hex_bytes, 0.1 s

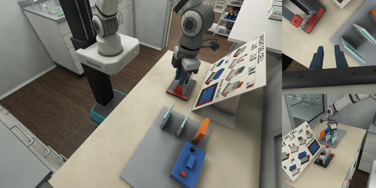R 158 372 394, 1 100 0, 22 0 -98, 24. Base. Camera 550, 0 76 65, 100 0 0

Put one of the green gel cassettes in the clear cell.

77E87D81F80B807664C8F800800800
